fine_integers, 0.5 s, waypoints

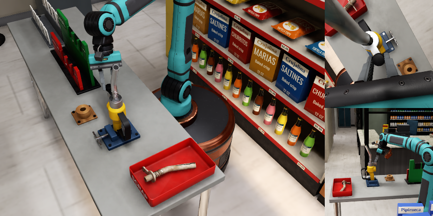R 420 411 1034, 0 34 -94, 100 1 0, 26. Camera 415 1374 1789, -15 -72 -68, -98 20 -1
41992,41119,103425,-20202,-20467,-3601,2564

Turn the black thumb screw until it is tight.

42043,41100,103385,-24321,-16236,-4263,3764
